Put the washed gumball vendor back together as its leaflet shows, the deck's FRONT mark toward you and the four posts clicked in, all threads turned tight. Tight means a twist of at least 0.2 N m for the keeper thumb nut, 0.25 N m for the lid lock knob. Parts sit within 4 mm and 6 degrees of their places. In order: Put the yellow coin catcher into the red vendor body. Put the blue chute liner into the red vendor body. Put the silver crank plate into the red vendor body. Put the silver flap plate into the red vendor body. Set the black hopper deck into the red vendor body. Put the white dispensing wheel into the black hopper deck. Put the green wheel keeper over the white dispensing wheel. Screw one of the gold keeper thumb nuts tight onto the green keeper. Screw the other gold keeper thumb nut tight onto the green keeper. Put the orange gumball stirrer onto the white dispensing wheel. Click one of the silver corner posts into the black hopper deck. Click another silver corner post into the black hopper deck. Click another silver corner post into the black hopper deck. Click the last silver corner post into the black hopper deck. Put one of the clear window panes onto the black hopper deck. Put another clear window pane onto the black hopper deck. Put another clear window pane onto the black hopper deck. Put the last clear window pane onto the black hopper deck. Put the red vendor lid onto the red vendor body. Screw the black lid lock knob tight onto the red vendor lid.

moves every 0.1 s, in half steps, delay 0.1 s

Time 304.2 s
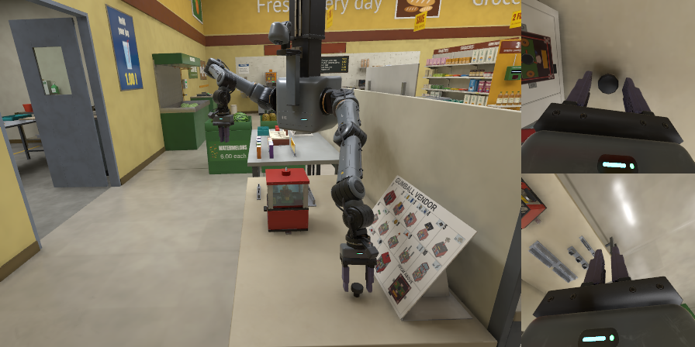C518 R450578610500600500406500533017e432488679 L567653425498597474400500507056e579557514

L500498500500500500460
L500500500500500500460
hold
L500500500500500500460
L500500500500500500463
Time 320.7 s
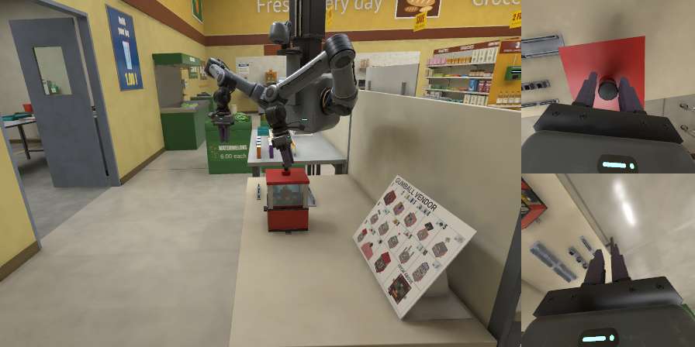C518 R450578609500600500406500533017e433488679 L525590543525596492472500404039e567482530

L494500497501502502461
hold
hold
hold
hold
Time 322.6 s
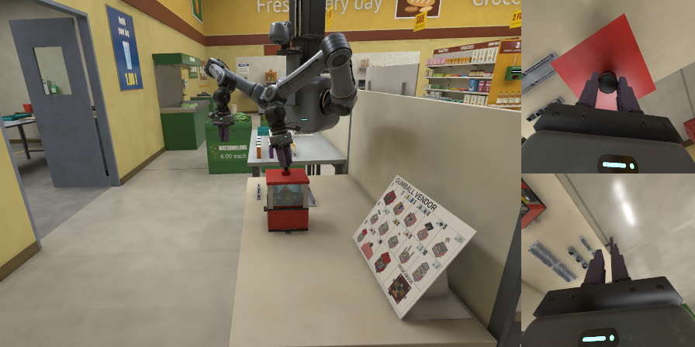C518 R450578610500600500406500533017e433488679 L523590542519597483432500427034e567481531

hold
hold
hold
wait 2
L501500497499514498500
L501500497499526498500
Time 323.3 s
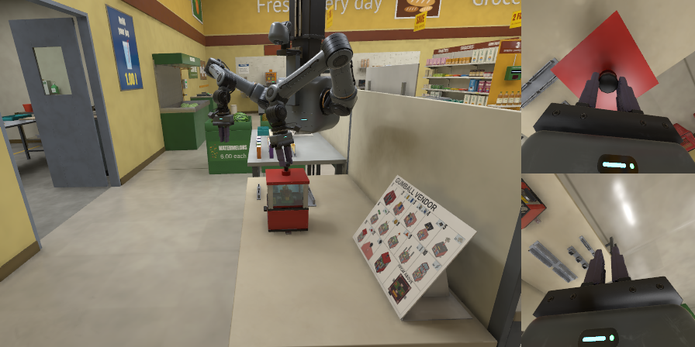C518 R450578610500600500406500533017e433488679 L523590542517597482427500432034e567481531

L501502497500532500500
L501502497500534500500
L501502497500536500500
L500502496500536500500
L501502497500532500500
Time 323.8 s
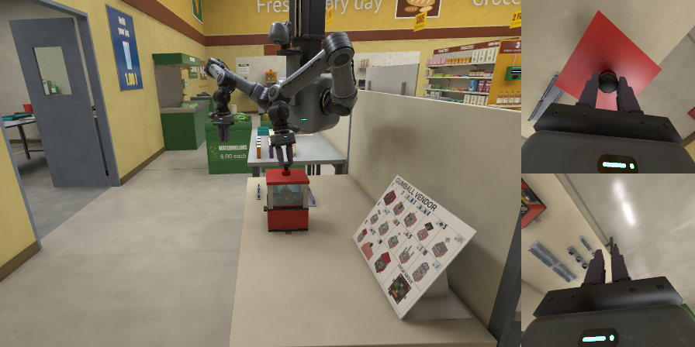C518 R450578610500600500406500533017e433488679 L523590542512597478410501456034e569480531

L499502498498528501500
L499502498500518500500
L499502498500510500500
hold
L500502500
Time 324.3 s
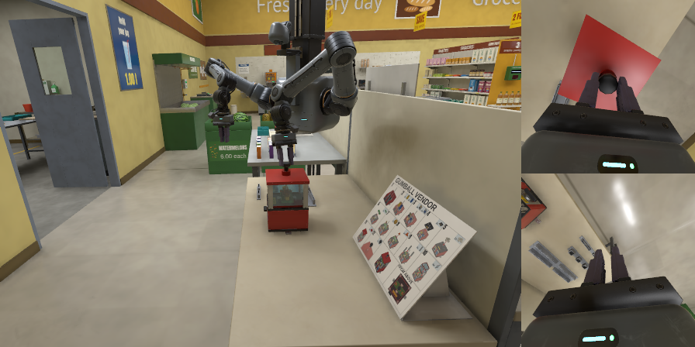C518 R450578610500600500406500533017e433488679 L523590542508597476405500469034e570480531

hold
hold
hold
hold
L500502500500502500522
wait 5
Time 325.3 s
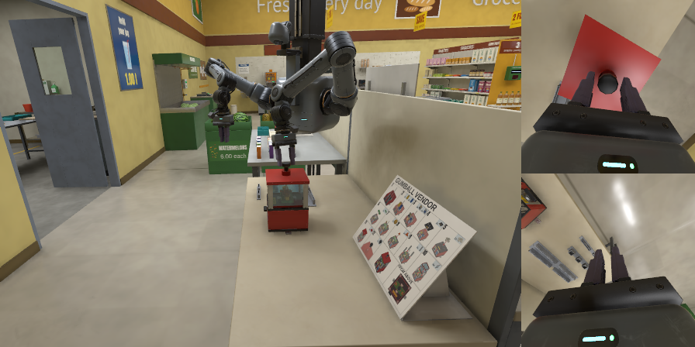C518 R450578610500600500406500533017e433488679 L523591542508597476404500470055e570480531

L499488503
L497468506e512478514
L497442511e525464523
L495416512e537458527
L498414508e539462528
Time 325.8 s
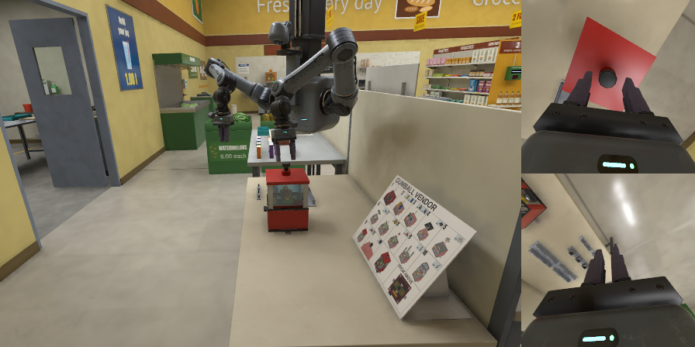C518 R450578610500600500406500533017e433488679 L522583543508597475404500471056e573475534

L500432504e532472523
L499458503e520484514
Le507492505
L499498498
hold
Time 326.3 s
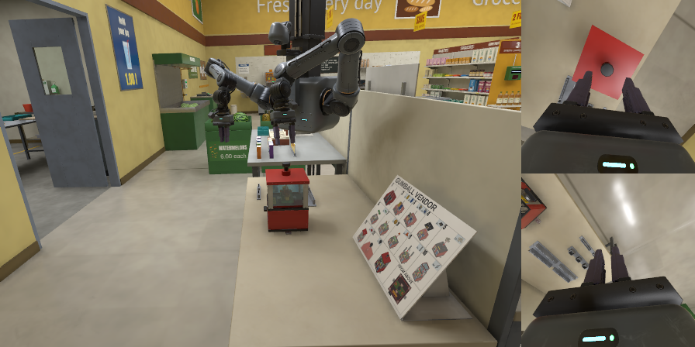C518 R450578610500600500406500533017e433488679 L522568545508597476404500471056e580468539

hold
hold
hold
hold
hold
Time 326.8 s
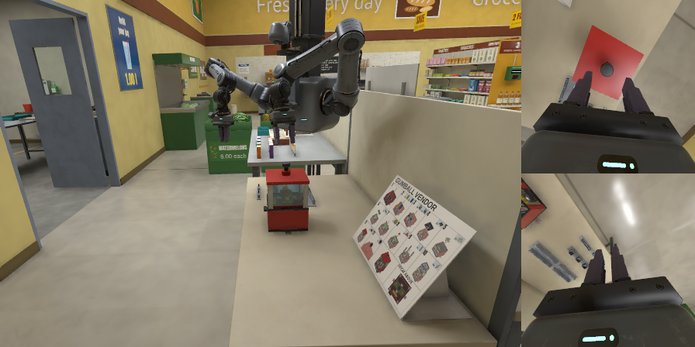C518 R450578610500600500406500533017e433488679 L522568544508597475404500471056e580468539

hold
hold
hold
